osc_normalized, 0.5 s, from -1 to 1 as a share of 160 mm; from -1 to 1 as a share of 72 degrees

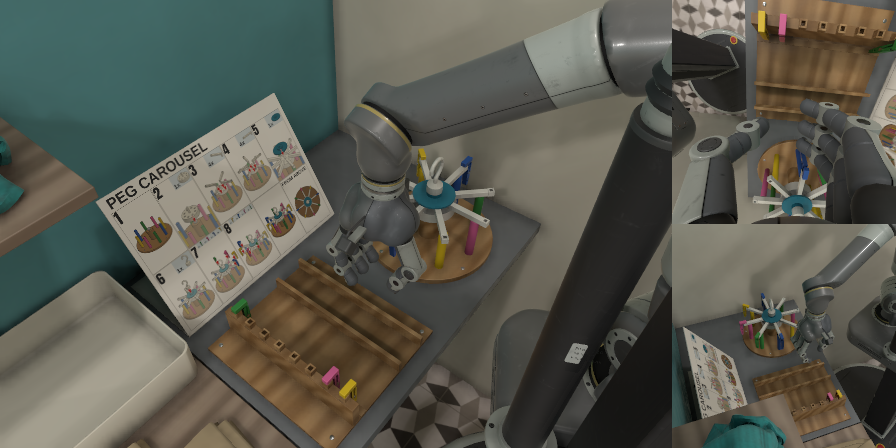R 154 383 182, -3 2 -100, 40 92 0, 38, tips 0 -32 176, 30 29 178, 0 29 178, -30 30 178. Base. Camera -388 292 847, 68 20 -71, 24 -97 -4

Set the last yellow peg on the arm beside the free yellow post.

[-0.719, 0.082, -0.021, 0.084, 0.019, 0.718, 0.50, 0.000, 0.000, 0.000, 0.000, 0.000, 0.000, 0.000, 0.000, 0.000, 0.000, 0.000, 0.000, 0.000, 0.000, 0.000]
